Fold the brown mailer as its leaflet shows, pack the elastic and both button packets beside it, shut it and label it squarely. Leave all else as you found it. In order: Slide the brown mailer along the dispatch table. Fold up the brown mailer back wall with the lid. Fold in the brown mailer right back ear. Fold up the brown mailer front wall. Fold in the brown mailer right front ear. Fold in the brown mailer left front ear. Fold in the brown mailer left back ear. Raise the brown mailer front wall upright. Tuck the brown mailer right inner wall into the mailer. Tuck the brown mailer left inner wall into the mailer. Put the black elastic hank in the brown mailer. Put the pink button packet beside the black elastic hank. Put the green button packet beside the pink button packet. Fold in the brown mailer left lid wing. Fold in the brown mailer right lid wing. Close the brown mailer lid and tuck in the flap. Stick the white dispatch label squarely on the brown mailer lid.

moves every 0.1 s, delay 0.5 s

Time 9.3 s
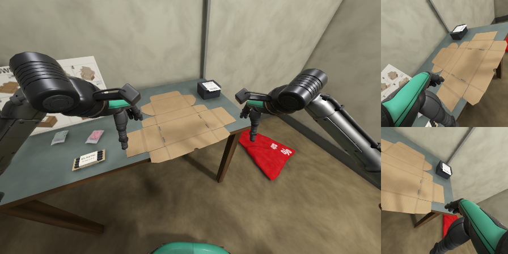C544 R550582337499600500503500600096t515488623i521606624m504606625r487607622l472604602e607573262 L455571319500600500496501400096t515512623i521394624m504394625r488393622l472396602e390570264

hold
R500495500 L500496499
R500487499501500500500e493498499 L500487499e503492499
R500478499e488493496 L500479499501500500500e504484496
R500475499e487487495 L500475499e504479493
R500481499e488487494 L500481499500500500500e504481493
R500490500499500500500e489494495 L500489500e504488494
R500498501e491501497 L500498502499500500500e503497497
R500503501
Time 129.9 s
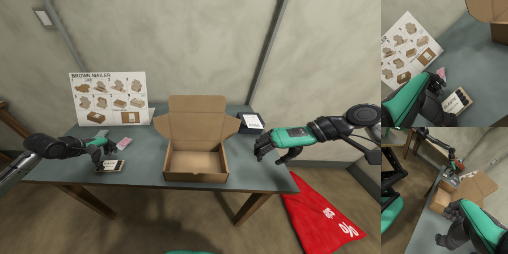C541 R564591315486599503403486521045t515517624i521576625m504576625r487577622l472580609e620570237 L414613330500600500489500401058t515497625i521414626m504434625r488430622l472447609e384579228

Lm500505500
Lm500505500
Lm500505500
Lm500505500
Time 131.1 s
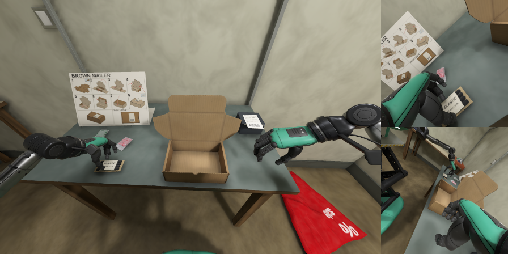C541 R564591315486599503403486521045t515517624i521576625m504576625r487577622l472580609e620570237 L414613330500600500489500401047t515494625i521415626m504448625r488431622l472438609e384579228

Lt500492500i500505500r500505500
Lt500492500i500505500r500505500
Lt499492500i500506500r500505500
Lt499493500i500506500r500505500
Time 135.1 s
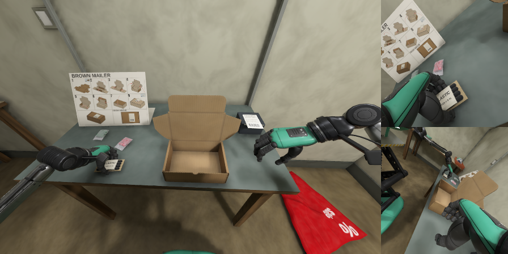C541 R564591315486599503403486521045t515517624i521576625m504576625r487577622l472580609e620571237 L413623329500600501502501400055t515490624i521420625m504420625r488423621l473412610e387583224

Lt501486499i500506499m500503499r500501500
Lt501484499i500508499m500504499
L500503499m500505499
L500498499t501485498i499509499m500506499r500502500
L500490499
L500476500
L500467500
L500475500
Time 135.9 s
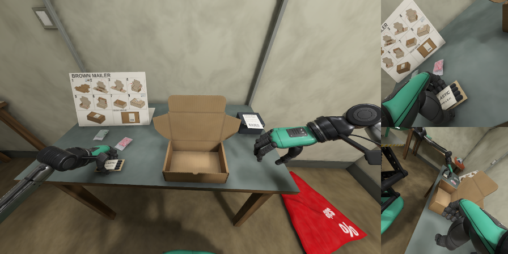C541 R564591316486599503403486521045t515517624i521576625m504576625r487577622l472580609e620571237 L413623329500600501502501400051t515488624i521422625m504422625r488423621l472410609e387583224

hold
Lt500487499m500505499r500502500
hold
hold
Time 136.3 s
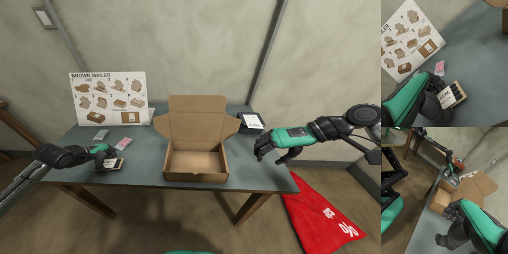C541 R564591315486599503403486521045t515517624i521576625m504576625r487577622l472580609e620570237 L413617329500600500502500400047t515486624i521423625m504423625r488424621l472410609e386581225

hold
L520492502500501499500
L541485504501504498500
L552481505502505498500
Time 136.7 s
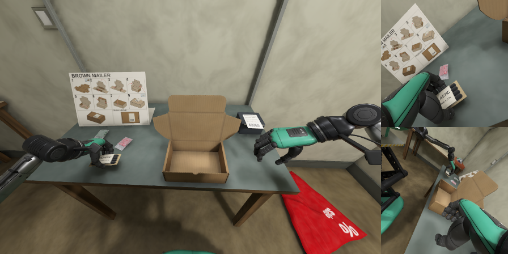C541 R564591315486599503403486521045t515517624i521576625m504576625r487577622l472580609e620570237 L413612329500600500502500400047t515485624i520423625m504424625r488424621l472410609e385581226

L552481503502505497500
L551480501502506497500
L551480500502506497500
L551480499501506498500t499487498i501508499r500502500
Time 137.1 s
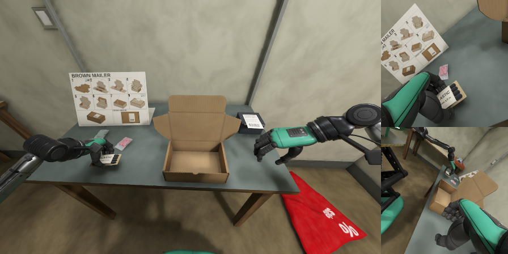C541 R564591315486599503403486521045t515517624i521576625m504576625r487577622l472580609e621571237 L418611329501600500501500400047t515485624i520423625m504424625r488425621l472410609e385581230

L552480498501507498500
L552481497501507499500
L553482497501507500500
L553485496501507500500
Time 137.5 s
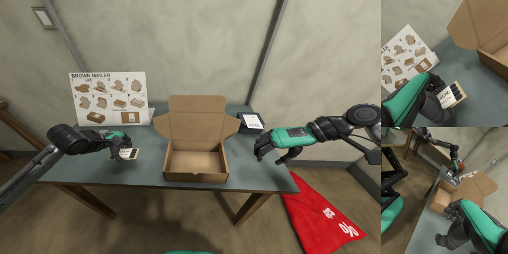C541 R564591315486599503403486521045t515517624i521576625m504576625r487577622l472580609e620570237 L439603330504600503493503400047t515485624i520423625m504424625r488425621l472410609e388583241

L554487496500507501500
L554490496499507501500
L555493497499507502500
L554498498499507503500
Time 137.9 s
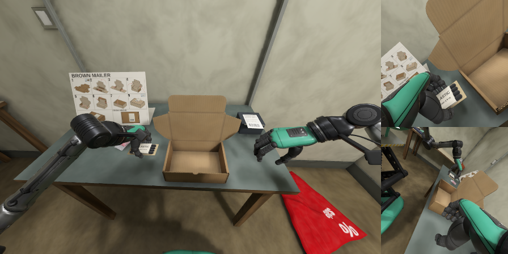C541 R564591315486599503403486521045t515517624i521576625m504576625r487577622l472580609e620570237 L460595329506600504484505401047t514485624i522424625m504424625r488425622l472410609e398588257

L554502500499506503500
L551507501499505503500
L544513502499505503500
L526523501
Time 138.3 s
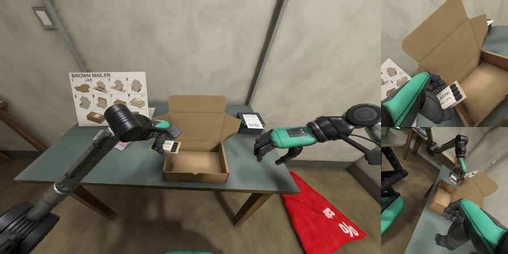C541 R564591315486599503403486521045t515517624i521576625m504576625r487577622l472580609e620570237 L482591328505600503475504403047t514485624i522424625m504424625r488425622l472410609e413590271

L509533500
L500539500e488510485
L498540500
L499538500
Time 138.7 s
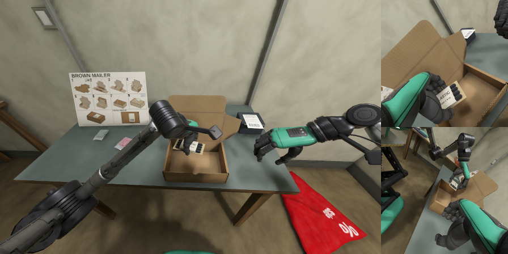C541 R564591315486599503403486521045t515517624i521576625m504576625r487577622l472580609e620570237 L504593328501600500467500406047t514485624i522424625m504424625r488425622l472410609e430589280

L499535500
L500526500
L500519500
L500510499
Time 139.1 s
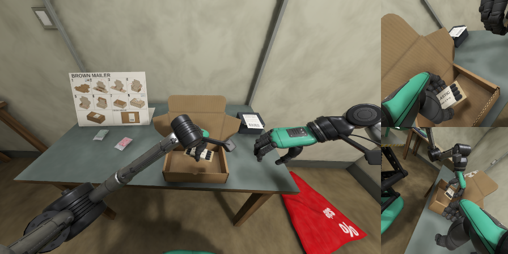C541 R564591315486599503403486521045t515517624i521576625m504576625r487577622l472580609e620570237 L508606329500600500465500406047t514485624i522424625m504424625r488425622l472410609e428593276

L499503500
hold
Lt501487498i499507499r500502499
hold
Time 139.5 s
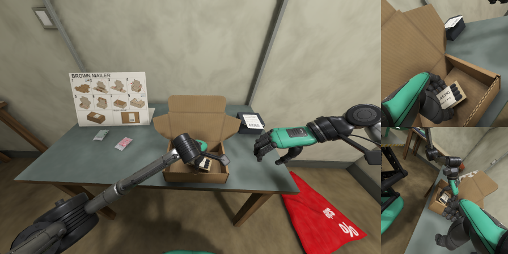C541 R564591315486599503403486521045t515517624i521576625m504576625r487577622l472580609e620571237 L508619329500600500465500406047t514485624i522424625m504424625r488425622l472410609e426596271

hold
hold
hold
hold
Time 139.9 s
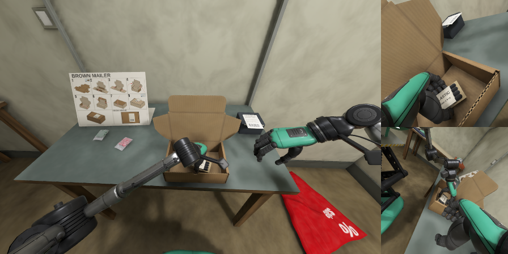C541 R564591315486599503403486521045t515517624i521576625m504576625r487577622l472580609e620571237 L508621329500600500465500406047t514485624i521424625m504424625r488425622l472410609e426596271

L500499501t500493500i500504500m500502500r500501500
L500498501t499500500i500501500m500501500r500500501
L500497500t500501500i500499500m500499500r500499500l500499500
L500496499t500501500i500498500m500498500r500498500l500498499
L500492500t500501500i500498500m500497500r500497499l500497499
L500484500t500502500i500497500m500497500r500497500l500496499
L500472500t500507500i500491500m500491500r500489500l500492497
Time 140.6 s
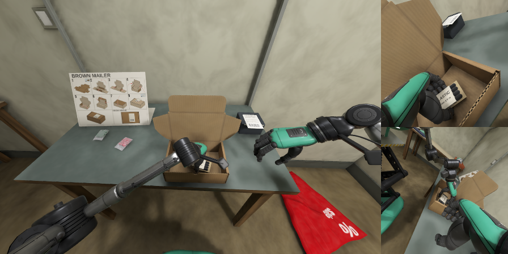C541 R564591315486599503403486521045t515517624i521576625m504576625r487577622l472580609e620571237 L508621329500600500465500406048t515486624i521423625m504424625r487425621l472410609e426596271

L500461499t500512500i500487500m500487500r500485500l500492496
L500455499t500512500i500486500m500486500r500485500l500492496
L499454499r500490500l499493496e509486520
L490461498500496500500l499494497
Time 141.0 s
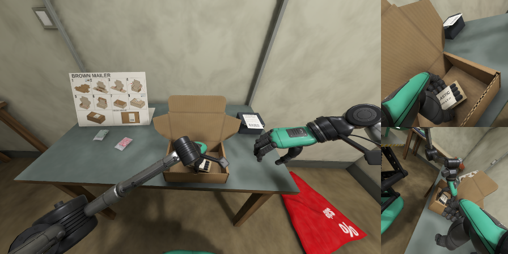C541 R564591315486599503403486521045t515517624i521576625m504576625r487577622l472580609e620571237 L508618329500600500466500406053t515489624i521421625m504421625r487422621l472409609e426595272

L478470496499492500500l499497498
L463482494499487499500l499499500
L453491493498483499500l500501500
L448497494498481499500l500501500
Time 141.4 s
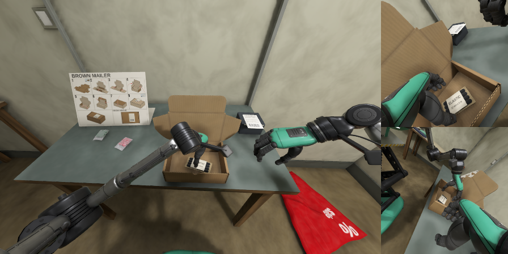C541 R564591315486599503403486521045t515517624i521576625m504576625r487577622l472580609e620571237 L508603329500600500465500406080t515501625i521406626m503406625r487406621l473402606e429591279

L448498497498480499500l500502501
L449499500498480499500l500504502
L450500502498480499500l500503502
L451502505498480500500l500500501
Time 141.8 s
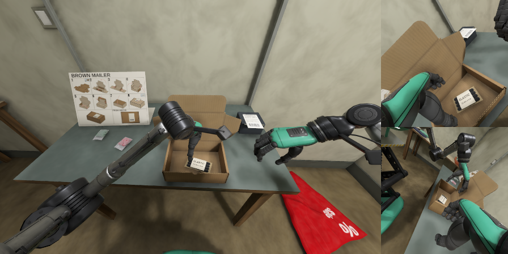C541 R564591315486599503403486521045t515517624i521576625m504576625r487577622l472580609e620570237 L497592327501600500478500402084t515503624i521404626m503404625r487403621l472400605e424590277

L452503507498480500500e479496487
L453503510498480500500
L454504513498480500500
L456506516499480501500
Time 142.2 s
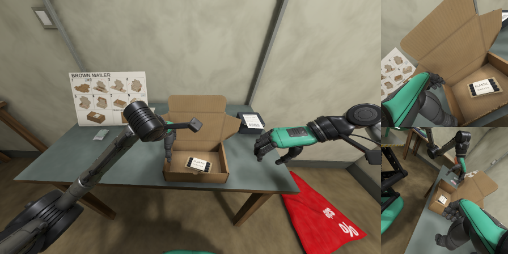C541 R564591315486599503403486521045t515517624i521576625m504576625r487577622l472580609e620570237 L476590326504600498506498400084t515503624i521404626m503404625r487403621l472403606e414591270

L458507518499480501500
L460508520499481501500
L461509522498481501500
L462511526499480502500
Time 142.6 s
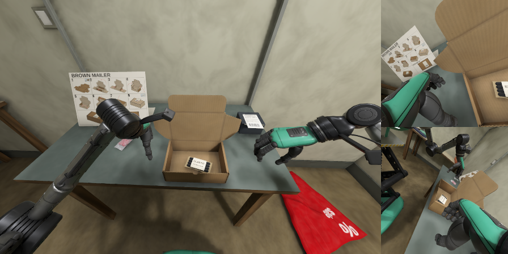C541 R564591315486599503403486521045t515517624i521576625m504576625r487577622l472580609e620570237 L457591329506600497534495406084t515503624i521404626m503404625r487403621l472404607e406590265

L465512528500480502500
L467514530500481503500
L469516532500481503500
L473519533501481503500
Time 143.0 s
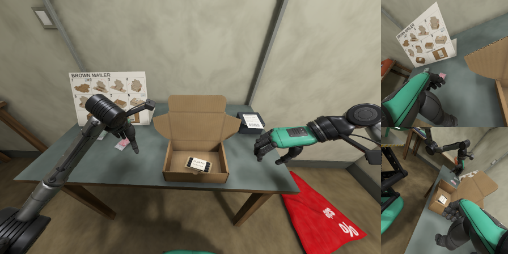C541 R564591315486599503403486521045t515517624i521576625m504576625r487577622l472580609e620570237 L439594336506600496558493419084t515503624i521404626m503404625r487403621l472404607e404589264

L476521533502481504500
L481522529502483504500
L486521523503486504500
L494513513502492503500
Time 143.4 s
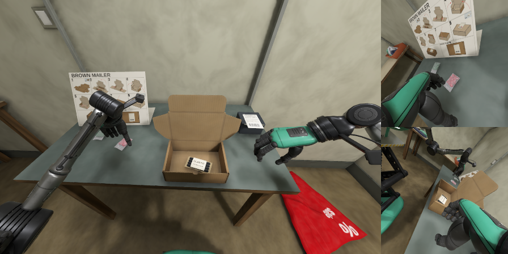C541 R564591315486599503403486521045t515517624i521576625m504576625r487577622l472580609e620570237 L424600348505600496579494439084t515503624i521404626m503404625r487403621l472404607e406587269

L499504505
hold
L500500500
L500503500t500498500i500502500m501503500r500503500l500503501
